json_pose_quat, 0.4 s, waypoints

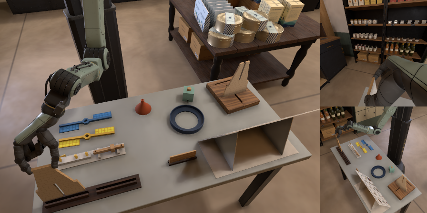R 632 -423 270, 56 -15 -82, -25 -97 0, 31, tips 19 20 148, 19 89 150, 8 52 79, -13 50 71. Camera 1079 -274 876, -58 35 -74, 51 86 0
{"arm": {"position": [0.632, -0.423, 0.270], "rotation": [0.038, 0.945, -0.122, 0.300], "gripper": 0.031, "thumb": [0.019, 0.020, 0.148], "index": [0.019, 0.089, 0.150], "middle": [0.008, 0.052, 0.079], "ring": [-0.013, 0.050, 0.071]}}

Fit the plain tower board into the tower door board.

{"arm": {"position": [0.632, -0.422, 0.279], "rotation": [0.039, 0.945, -0.123, 0.301], "gripper": 0.016, "thumb": [0.020, 0.041, 0.145], "index": [0.022, 0.068, 0.145], "middle": [0.008, 0.053, 0.076], "ring": [-0.013, 0.051, 0.068]}}
